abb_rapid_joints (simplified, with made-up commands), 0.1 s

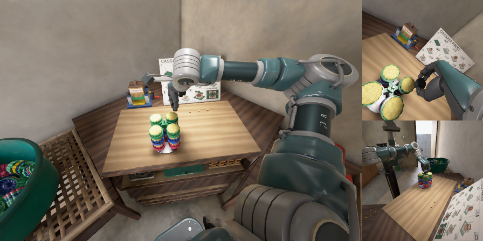R joints 118 64 -104 125 -110 82 -104, 497 -210 227, 1 0 -100, 97 -24 1, 24, tips 15 27 124, 25 65 125, 6 67 125, -10 43 56, -22 42 51. Torso joints 682. Base. Head -28 46. Camera 123 -43 554, 61 -32 -72, -47 -88 0
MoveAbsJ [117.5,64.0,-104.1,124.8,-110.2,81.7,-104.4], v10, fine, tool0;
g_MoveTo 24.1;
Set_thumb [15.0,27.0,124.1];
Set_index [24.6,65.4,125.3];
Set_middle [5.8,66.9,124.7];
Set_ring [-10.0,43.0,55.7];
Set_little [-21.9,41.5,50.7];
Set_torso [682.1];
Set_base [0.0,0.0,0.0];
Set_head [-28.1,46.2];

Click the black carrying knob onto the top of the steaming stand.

MoveAbsJ [119.6,56.7,-104.5,126.8,-107.7,84.6,-95.0], v300, fine, tool0;
g_MoveTo 9.2;
Set_thumb [18.0,52.4,114.7];
Set_index [22.1,50.8,120.4];
Set_middle [5.5,54.3,119.8];
Set_ring [-10.1,43.3,55.6];
Set_little [-21.2,40.8,51.4];
Set_base [-0.1,-0.1,0.0];
